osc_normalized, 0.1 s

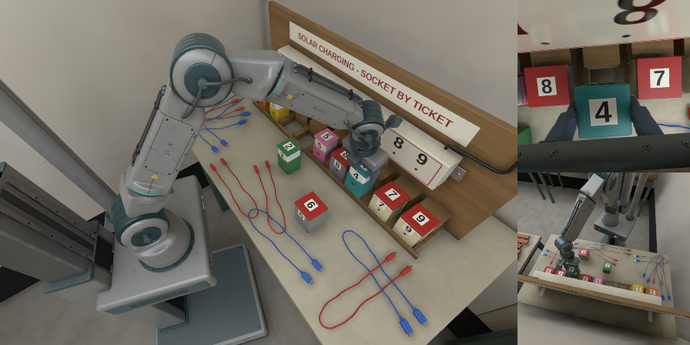R 657 17 149, 25 8 -97, 31 -95 0, 62. Base. Camera 314 -368 784, 7 60 -80, 96 -25 -10

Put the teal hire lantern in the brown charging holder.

[0.046, 0.016, -0.014, 0.000, 0.000, 0.000, 0.09, 0.000, 0.000, 0.000]
